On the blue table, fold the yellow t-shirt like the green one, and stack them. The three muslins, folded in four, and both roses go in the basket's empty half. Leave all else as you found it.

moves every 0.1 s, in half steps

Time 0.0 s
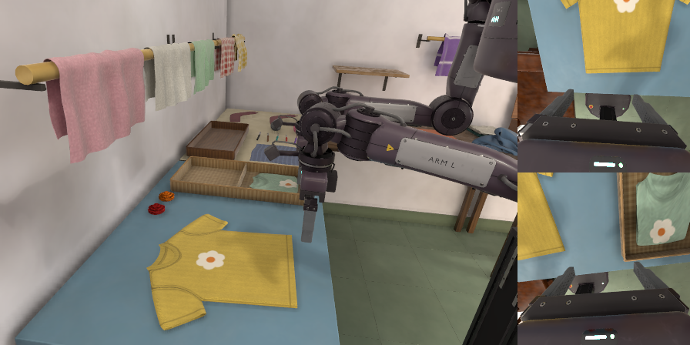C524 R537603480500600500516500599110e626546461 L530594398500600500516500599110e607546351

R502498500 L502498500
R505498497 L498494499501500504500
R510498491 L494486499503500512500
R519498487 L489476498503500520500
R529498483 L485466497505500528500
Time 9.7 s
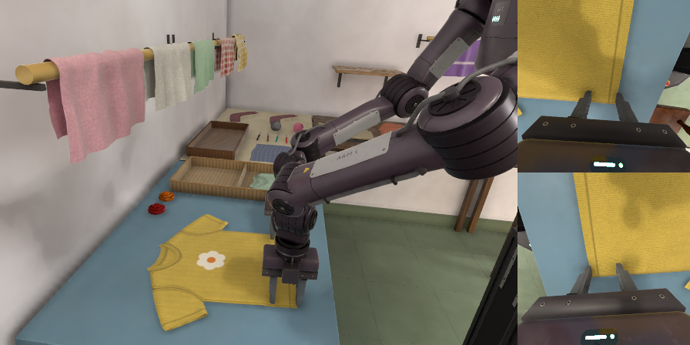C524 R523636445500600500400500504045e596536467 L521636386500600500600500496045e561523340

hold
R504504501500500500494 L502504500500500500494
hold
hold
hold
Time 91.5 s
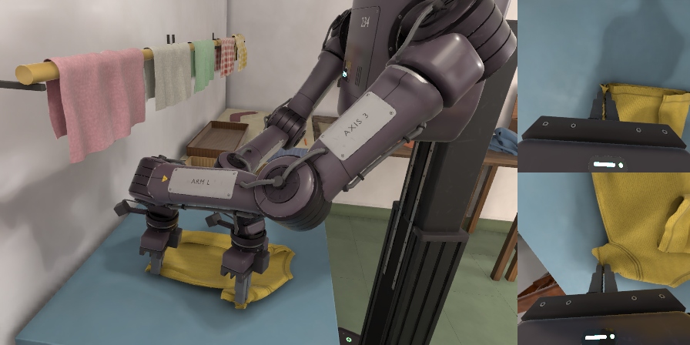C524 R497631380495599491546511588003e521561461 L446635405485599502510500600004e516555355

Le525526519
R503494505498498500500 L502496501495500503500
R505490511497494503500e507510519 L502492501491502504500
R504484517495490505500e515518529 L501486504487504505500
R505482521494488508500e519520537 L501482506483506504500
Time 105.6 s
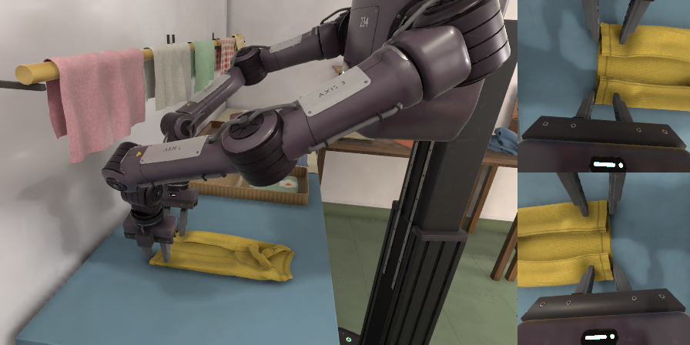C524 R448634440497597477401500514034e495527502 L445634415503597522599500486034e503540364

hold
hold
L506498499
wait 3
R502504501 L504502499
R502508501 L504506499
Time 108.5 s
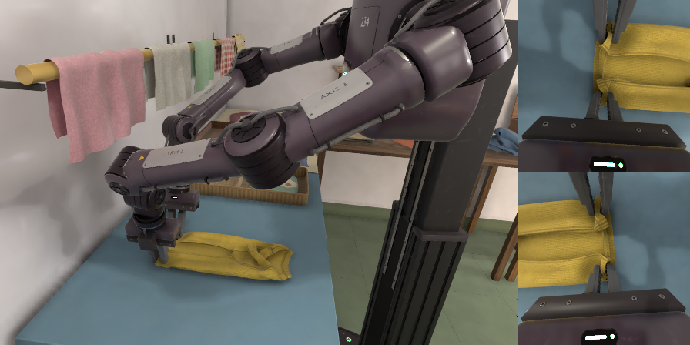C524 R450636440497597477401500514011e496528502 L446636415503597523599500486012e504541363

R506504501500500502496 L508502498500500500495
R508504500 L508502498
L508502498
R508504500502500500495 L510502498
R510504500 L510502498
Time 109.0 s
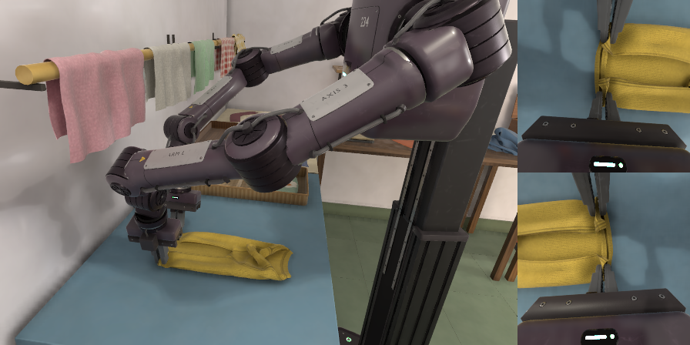C524 R450636440496597477401499514003e496528503 L447636415503597523599500486006e504542362

R510506500 L510502498
R511506502
hold
hold
hold
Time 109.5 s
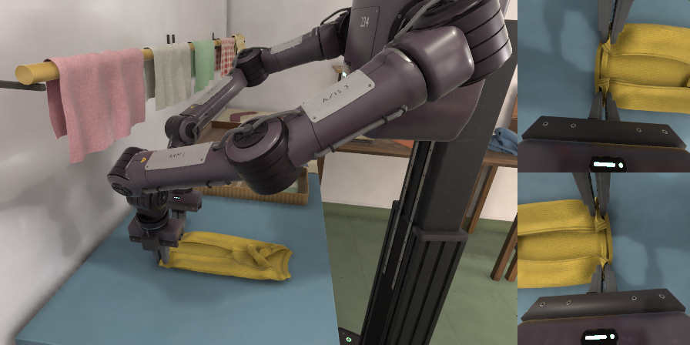C524 R451636440496597477401499514003e496528503 L448636415503597523599500486006e505542361

R506498501500500502500 L507496496499500504500
R508492500502500508500 L507490496500500508500
R512482499503500514500 L512480497501500514500
R516472498502500518500 L516472498502500518500
R518470498503500520500 L519470495503500520500
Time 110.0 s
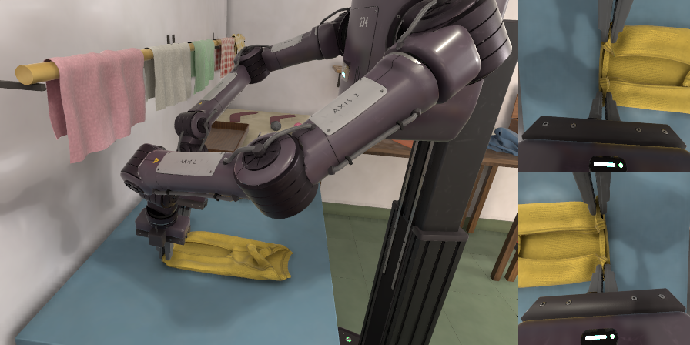C524 R454632440485597479402488514003e498526509 L450631414492597524598512486005e509545350

R520470497503500520500e506486523 L520472497503500520500
R522474497502500518500e505486519 L522476497502500518500
R524480496502500516500 L526478496504500516500
R528482497501500514500 L528480495503500514500
R530482497503500514500 L528482495501500514500
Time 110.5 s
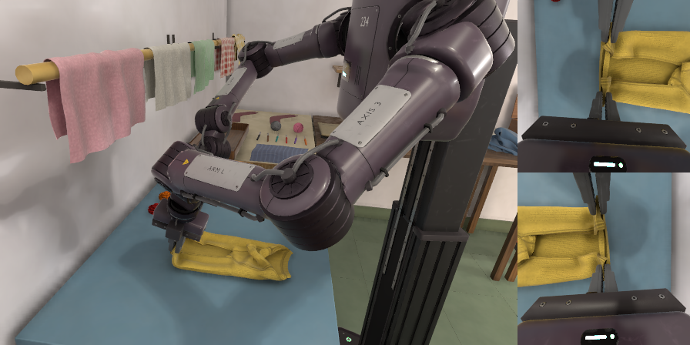C524 R460625439470594481405472513003e500524516 L456625413476594526595528487005e517547336

R530482497503500514500 L530482497501500514500e520496464
R530482495501500514500 L530482497503500514500
R528484495501500514500 L530484495503500514500
R530488497501500512500 L532488494501500512500
R534490496503500512500 L532490494501500512500
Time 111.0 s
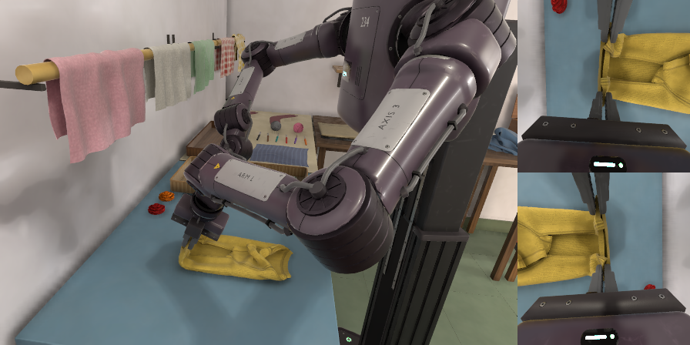C524 R468621438459590483409461513003e502524519 L464621412465590527591540488005e524546326

R534492496503500512500 L534492496501500512500
R534492494501500512500 L534492496502500510500
R532494496500500510500e500500498 L532494496502500510500
R532494496502500510500 L532494496500500510500
R532492496503500512500 L534494496500500510500
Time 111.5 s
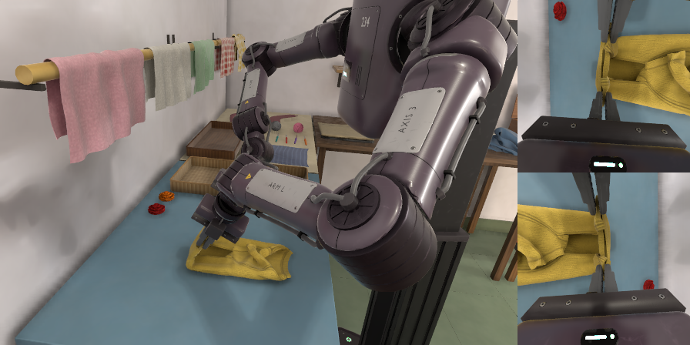C524 R477620437450585484413452512003e503525519 L473619411456585528587548488005e531545319

R534496496501500512500 L534496494503500512500
R534498496500500510500 L534498496503500512500
R534500496502500510500 L534500496500500510500
R536502495502500510500 L532500496500500508500
R534502494500500508500 L534502496502500508500
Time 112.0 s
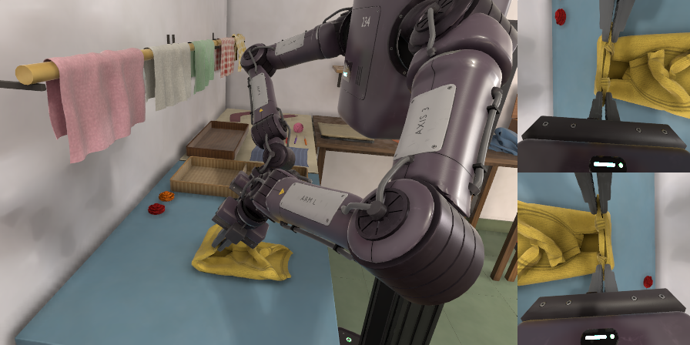C524 R486620435443581485418444511003e502526517 L482619410449581529582556489005e538544314

R532500494500500508500 L534502496502502510500
R534502496502500510500 L534502496500500510500
R536502495502500510500 L534502498502500510500
R534504496500500510500 L534504496502500510500
R532504496500500508500 L534504496500500510500
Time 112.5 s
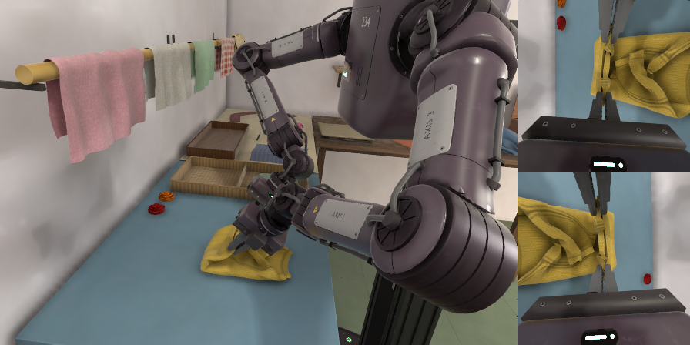C524 R495621434436575486423437511003e496525507 L491620408442576531577563489005e542543311

R532506496502500508500 L534506496500500508500
R534508498502500508500 L532508496502500508500
R534510498500500508500 L532510496502500508500
R532510496502500508500 L534510496500498508500e506512507
R532508496502500508500 L532508496500498508500
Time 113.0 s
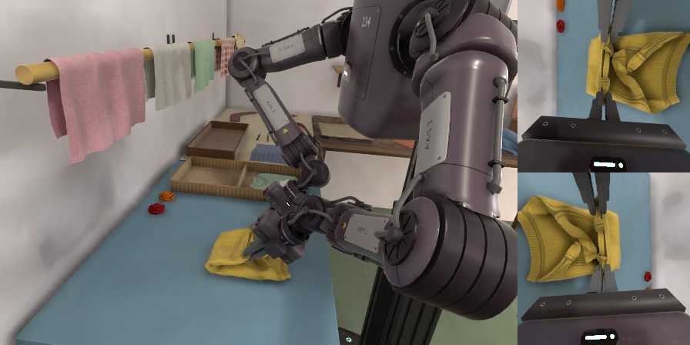C524 R503623433431571487428432510003e493528493 L500623407437571531572568490005e545546312

R534510498502500508500 L533508498500500508500
R532510496500500508500 L533510498502500508500
R532512496500500508500 L530512497502500508500
R526512498501500506500 L528514497499500506500
R522512499501502506500 L522510499499500506500
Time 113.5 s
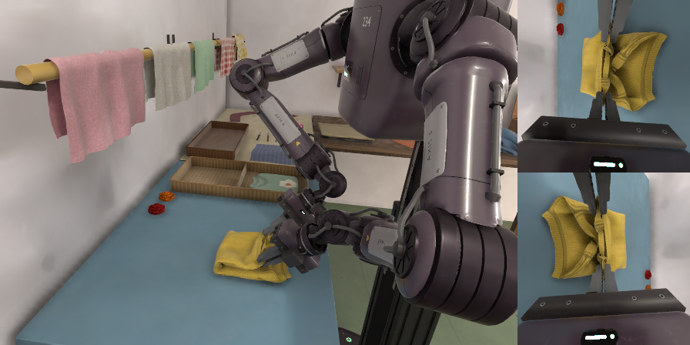C524 R511626432426567487432427509003e495534483 L508626406432567532568573490005e549550314

R516508500 L516506500
R512504499500500502500 L513504501500500502500
hold
hold
hold
hold
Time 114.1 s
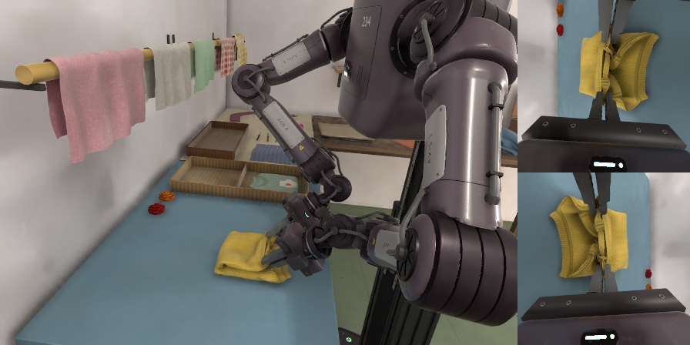C524 R513627431426566488433426509003e497537482 L510627406432566532567574491005e551551315

hold
R501498506 L501500504
hold
L500500502
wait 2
R506500501 L506500501
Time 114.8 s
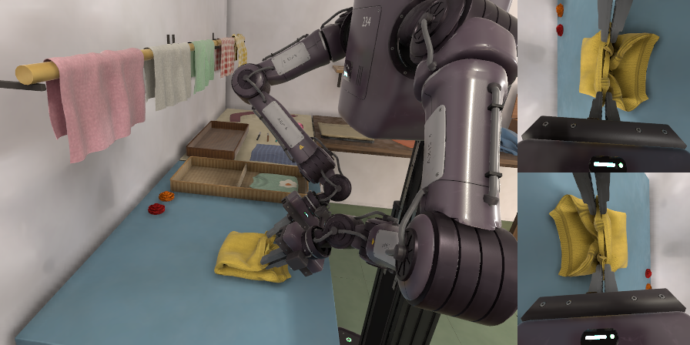C524 R513627432426566488433426509003e497537482 L509627406432566532567574491005e550551315

R510502500500500502510 L510500500500500502505
R508500500500500502506e505510503
R506498501e504508507 L506498501500500500500
Re501502506
L502500501500500500497
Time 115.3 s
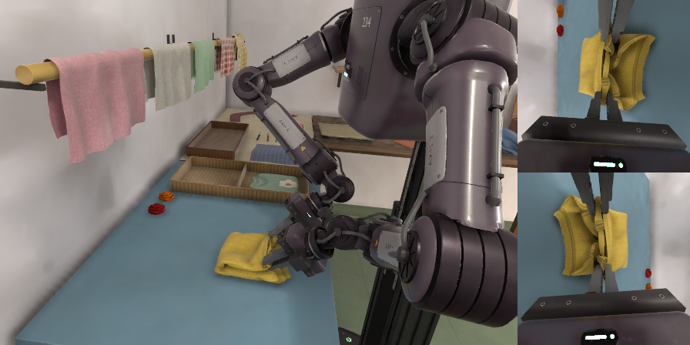C524 R514627432425565488434426509008e498539482 L511627406431565532566574491010e551551315

hold
hold
hold
hold
L500498502500500500504
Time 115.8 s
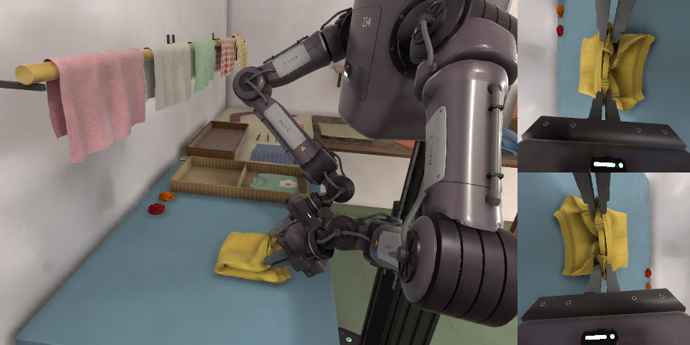C524 R514627432425565488434426509008e498539482 L511627406431565532566574491005e551552315

R500500502500500500510 L500498502500500500513
R502498501500500498500 L502498501
R504498501500500498518 L504498501500500498521
R506496501499500496500 L506496501499500496500
R508496500499500494521 L506496501499500494513
